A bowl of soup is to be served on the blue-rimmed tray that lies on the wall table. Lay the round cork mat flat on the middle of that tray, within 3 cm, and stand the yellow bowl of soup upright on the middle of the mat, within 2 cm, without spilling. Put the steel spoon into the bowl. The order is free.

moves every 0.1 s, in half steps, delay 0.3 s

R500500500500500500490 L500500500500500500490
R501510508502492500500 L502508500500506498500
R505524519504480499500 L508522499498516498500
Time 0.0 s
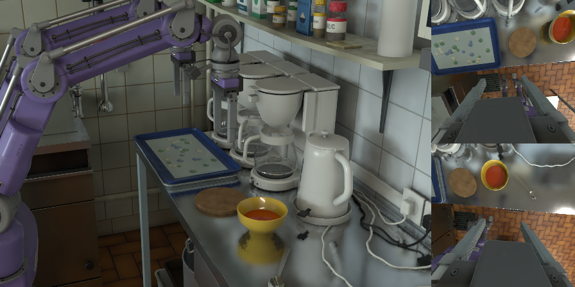C522 R507621559500600500536500407080e409583546 L477626646500600500536500407080e377582630

R510538532505466497500 L512536500497528495500
R512550540507456497500 L518546503497536493500
R512556546508450497500 L518552503499540492500
R512556546508450497500 L518552501497540492500
R512554544508450497500 L518548499497540492500
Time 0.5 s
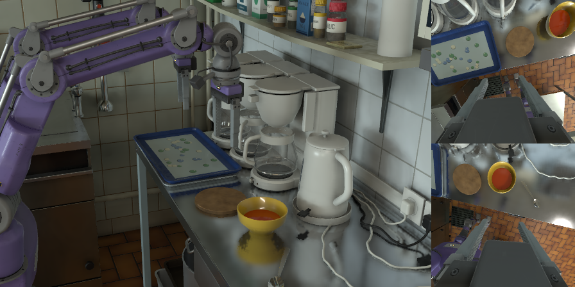C522 R509627564501600503553502415070e408582547 L479632646503600498520498402070e376582630

R512554544508450497500 L518548501497540492500
R510552542508450497500 L516550500497540492500
R510552542508450497500 L516548500497540492500
R510554542508448497500 L518548499497540493500
R510554544508448497500 L518550501499540494500
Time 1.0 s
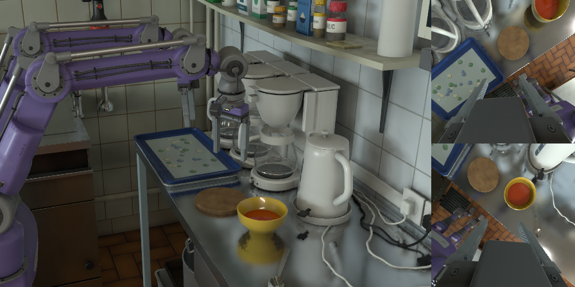C522 R512643577500599512587506450070e410583549 L484646646509599494481495402070e376582630

R512556544508450497500 L516552500497540492500
R510558546508450497500 L516554500497540492500
R509562548508450497500 L518556499497540492500
R511566548508450497500 L518560499497540493500
R513572550508452497500 L518566501497540493500
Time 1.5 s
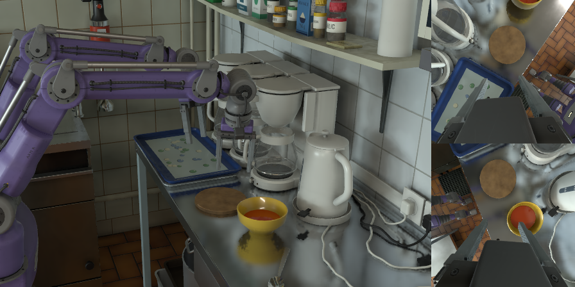C522 R515658589495598519600505498070e416588552 L488660646513598487445496416070e379584632

R513574550507454497500 L520568501497538492500
R510564542507462497500 L516560500499530494500
R506546529504474499500 L510544499499520496500
R504526515502486498500 L506524499498512498500
R501510506 L502508500
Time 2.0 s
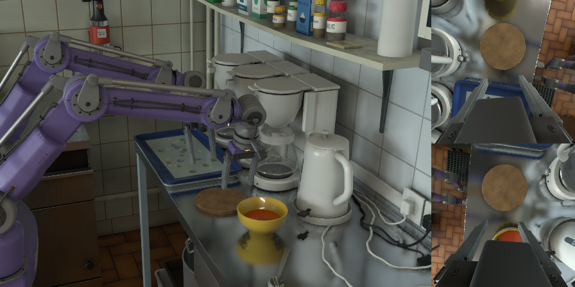C522 R518678603488597522590501543070e427597557 L494678646514597479418499442070e387589635

hold
R500500500500500500500
hold
R500512500 L500512498
R500528502 L500530498
R499548504 L503550496
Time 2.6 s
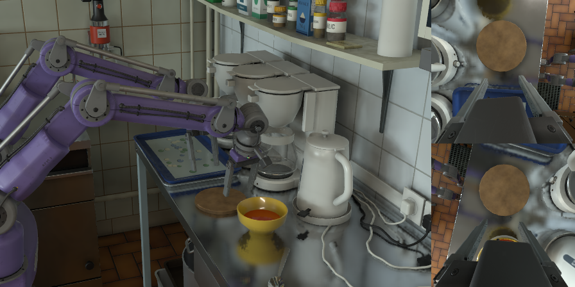C522 R519683606487597522586500551070e430601559 L495683646513596477414500449070e390592636

R497566504 L505566497
R495566505 L505566495
R494554511 L506554489
R490534517 L508534483
R487514520 L511514479
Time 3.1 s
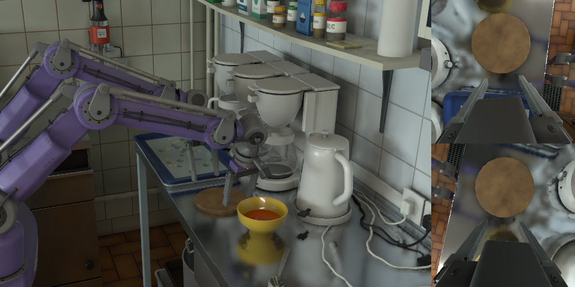C522 R518693606487597522586500551070e432603560 L495693645513596477414500449070e394595636

R492502515 L510502485
R494502513
hold
hold
R494482515 L504482488
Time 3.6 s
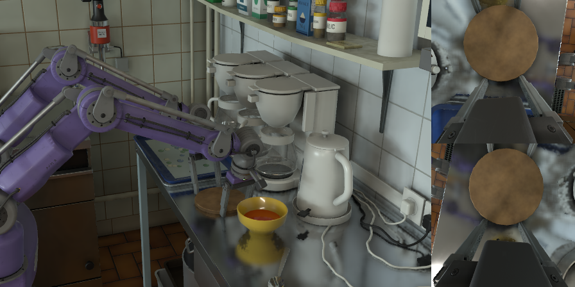C522 R516701609487597521586500552070e433605562 L497701643513597479414500448071e398598636

R493460517 L503460490
R488438527 L498438500
R482430542 L492430515
R470450568504504503500 L484450544496502497500
R460478593 L474476569496504497500
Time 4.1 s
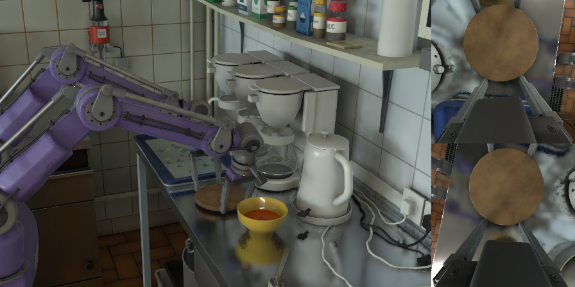C522 R516697609488597520586500552071e432604562 L497697643512597479414500449070e396597636

R457492605504504503500 L470492581
R454496607504504503500 L468498582496504497500
R454498607506506503500 L468498584
R454498609 L468498584496504499500
R454498609504504501500 L468500584496504499500
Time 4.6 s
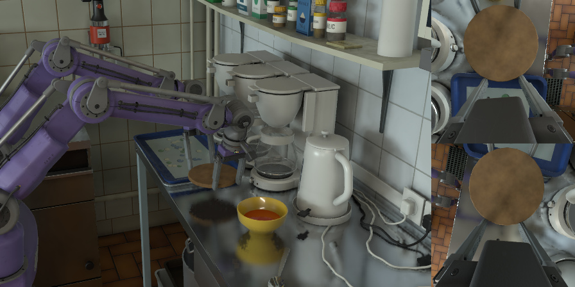C522 R510687626488597520586500550071e427601567 L491687660512597479413500450071e390593640

R454498607504506501500 L468500584496504499500
R454498607 L468498582496504499500
R454500607506504501500 L468498582496504499500
R454500607506506501500 L468498584496504499500
R454500607 L468500584496504499500
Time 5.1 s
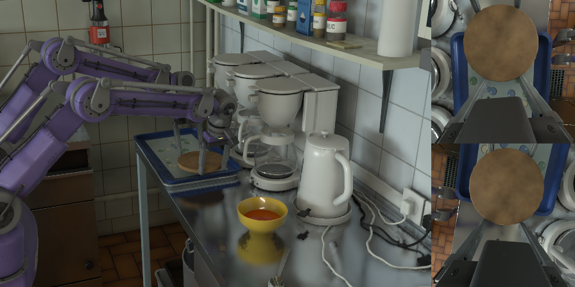C522 R499687651488597520588501547071e425605577 L481687686512597479412500453071e388594649

R455506605506504501500 L468508580496504499500
R458516599506504501500 L471518575
R466532584 L478532557
R473544565 L484542540496502499500
R482540542 L493538517
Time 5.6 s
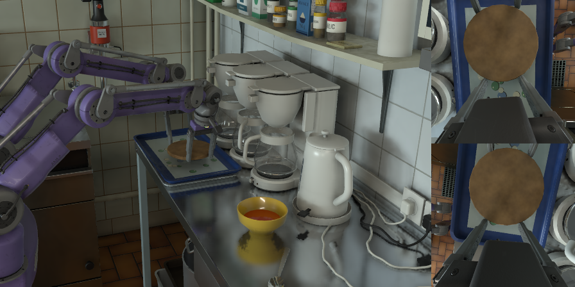C522 R488687677489597521589500545071e423614589 L471687712511597479411501455071e388600660

R491528523 L500528498
L504514488
R494504511
hold
R494504513
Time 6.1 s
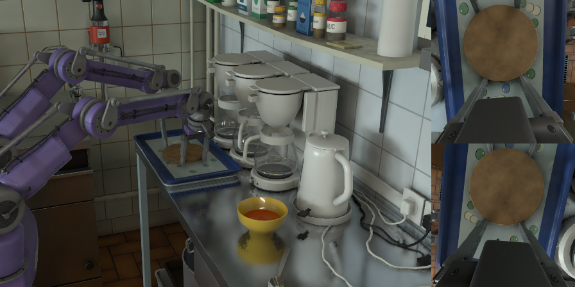C522 R483697689489597521589500545071e423623597 L466697724511597479410501456071e389606667

R495502509504502501509 L503504490496502499509
R500498498 L498500502
R508488485 L492488515
R514454474500504500500 L489456521
R513424467 L495424505
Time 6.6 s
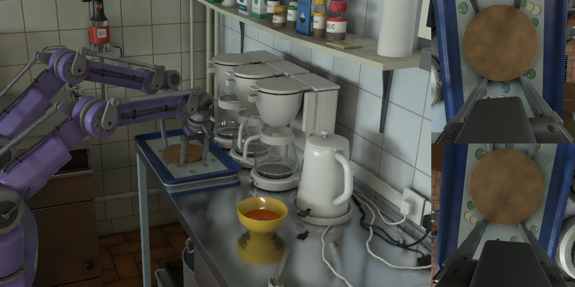C522 R483697689489597522589500545070e423623596 L466697724511597478410500456076e389606667

R520422442496508497500 L508420473498500498500
R531434411492512497500 L523434441498498498500
R538452392490514497500 L531452422498498500500
R541466385488516496500 L537466412498498500500
R543480381486518496500 L539480411498498500500
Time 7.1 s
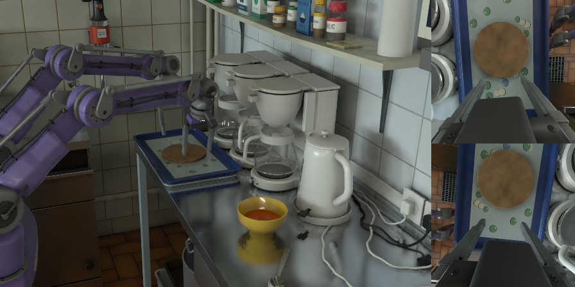C522 R487682678491597521592500540080e422614590 L466682722512596476410500456080e387603665

R544488379486518498500 L537488408498498500500
R546494379488518498500 L538494406498498498500
R548498380486518496500 L539498409496498497500
R548500380486518498500 L539498409
R549500382486518498500 L537500408498498500500
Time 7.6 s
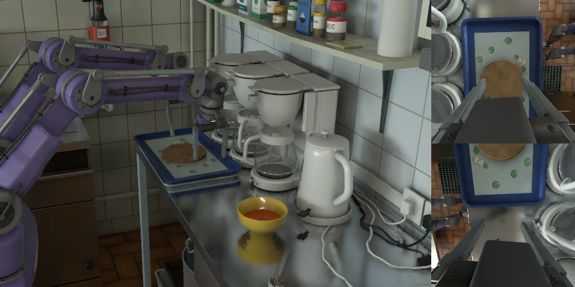C522 R499674645496599512597501525080e420599576 L476675698513596475411500454080e386595654

R551500382486518498500 L537500408498496500500
R551500382486518498500 L537500408
R555500383486518500500 L539500409496498497500
R557502385486516500500 L539500411
R559502387488516500500 L537500410498498500500
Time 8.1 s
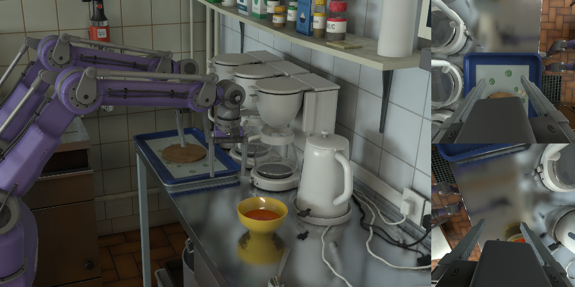C522 R513674612499600500600501507080e421595565 L487674672514596474412500452080e387592645

R561500387488518500500 L537500408498498500500
R561500385486518500500 L537500408496498497500
R559502387486518500500 L537500410
R556514393488516500500 L534500416498498498500
R551530398488516500500 L534500420
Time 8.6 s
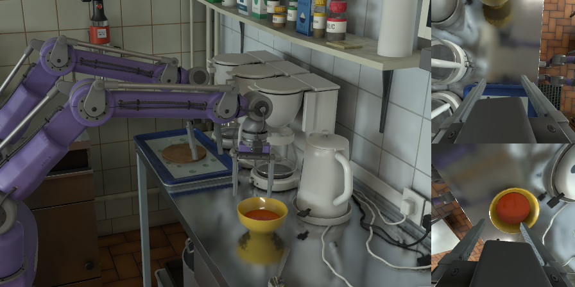C522 R529674579498599488600501490080e430600558 L498674646516595472413500451080e390592637

R543546409488514500500 L530500430498498500500
R535556424492512501500 L527500441
R524550445494508501500 L518500458
R515536466496504501500 L512500471498500498500
R508518483
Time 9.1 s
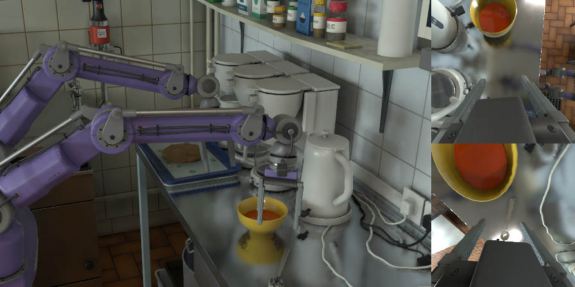C522 R543682552494597478597500475080e442614552 L507674625517594471414500449080e395594631

L501500496
R500500500
L500500500
R500502500500500500460
R500516502500502500500
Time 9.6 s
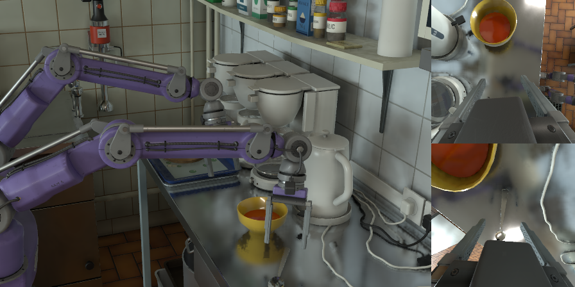C522 R546689545493597476596500472080e447622549 L509674619518594471414500449080e396596629

R500534502
R500544502
R500546502
R500538502
R500528500
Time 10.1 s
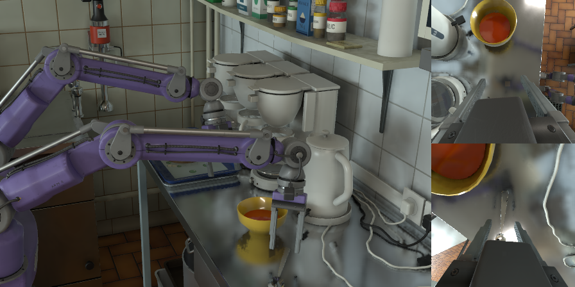C522 R546694545493597476596500472045e447623549 L509674619518594471414500449080e396596629

R500514500
hold
hold
R500504500500500500460
hold
hold
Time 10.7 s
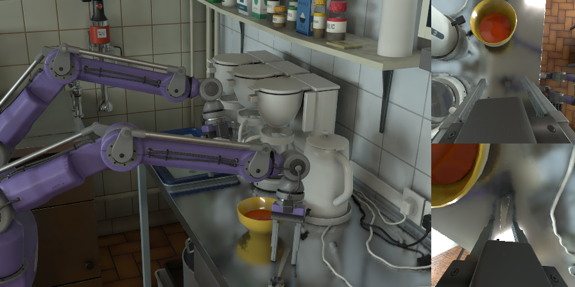C522 R546701545493597476596500472040e448625549 L509674619518594471414500449080e396596629

hold
hold
hold
R502490498
R502466500
R493438509502488500500
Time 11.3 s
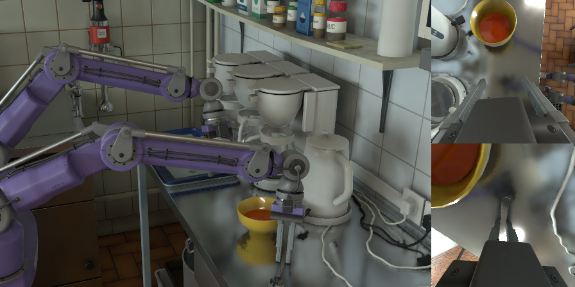C522 R545701545493597476596500472013e448624549 L509674619518594471414500449080e396596629

R481416521504470499500
R471412532506454499500
R466422542508444501500
R463442547510438501500
R461460547512436504500
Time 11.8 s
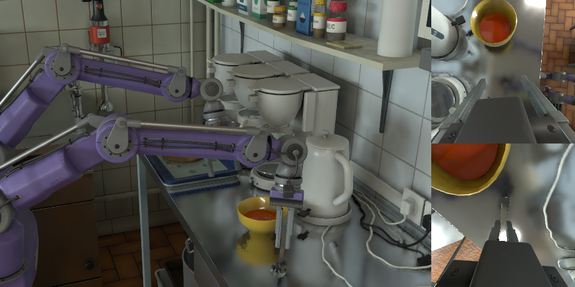C522 R544689548496597477598500482013e444616550 L509674619518594471414500449080e396596629

R459474547511436506500
R459484549509434505500
R459488549509434505500
R457490546509436507500
R457492546507434509500
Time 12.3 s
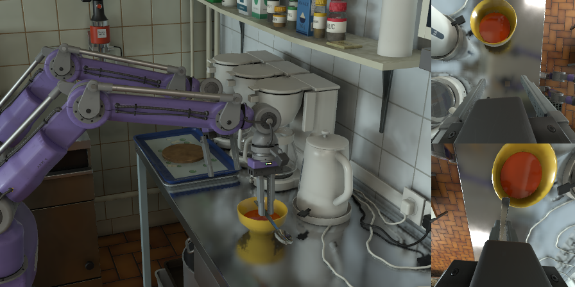C522 R533674560505599486592501540013e429598551 L509674619518594471414500449080e396596629

R455492548507434511500
R455494546507436511500
R457494546505434511500
R460494543505438509500
R462494537505448509500
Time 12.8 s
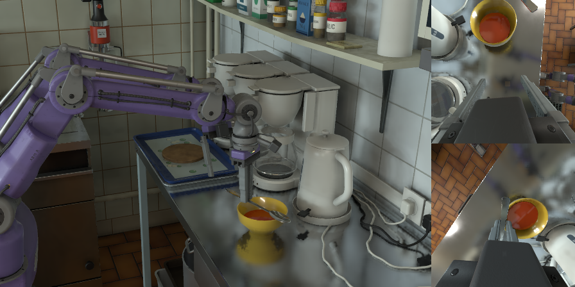C522 R521671573502600497550502587013e420590552 L509674619518594471414500449080e396596629

R474496525503464507500
R490498511500484502500
R498500502500496500500
hold
hold
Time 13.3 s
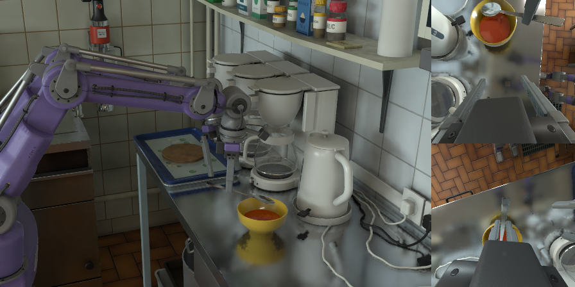C522 R511670584495600500500500600013e416588554 L509674619518594471414500449080e396596629

R506512501501502510500
R510526501499500520500
R514536500499500524500
R512538500499500524500
R508530499499500520500
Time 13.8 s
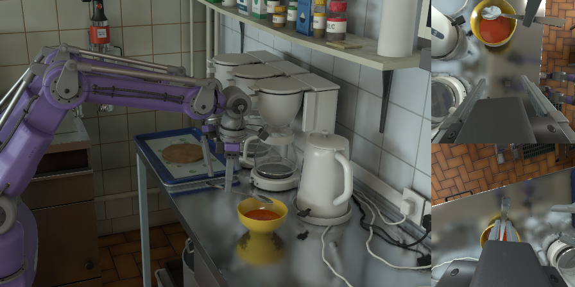C522 R511671584492600500499500600013e418589554 L509674619518594471414500449080e396596629

R506522501500500512500
R504512501
hold
R500500500500500500500
hold
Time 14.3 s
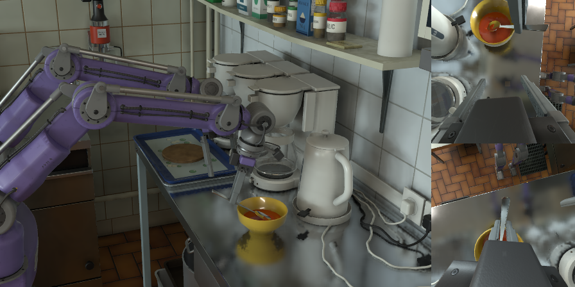C522 R514680584473596499498500600013e432602557 L509674619518594471414500449080e396596629

hold
R500498500500500500540 L500500500500500500490
R500498500500500500540
R500500500500500500540
R500500500500500500540
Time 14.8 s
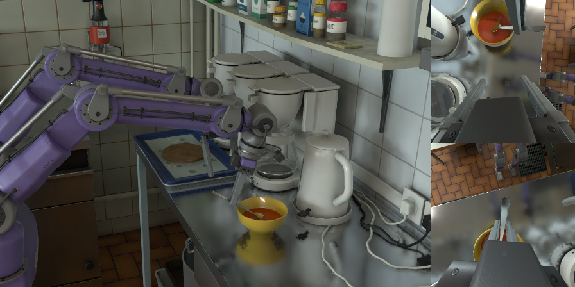C522 R514680584472596500498500600013e432603557 L509674619518594471414500449080e396596629

R500500500500500500540
R500500500500500500529
hold
hold
R500498500
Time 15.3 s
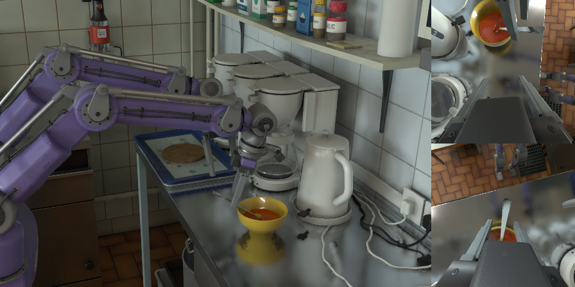C522 R514680584472596500498500600053e432603557 L509674619518594471414500449070e396596629

R506482501
R514466498500504500500
R528460488500520500500 L505502495
R540464477500538500500 L510504489
R545478470500550500500 L514504484
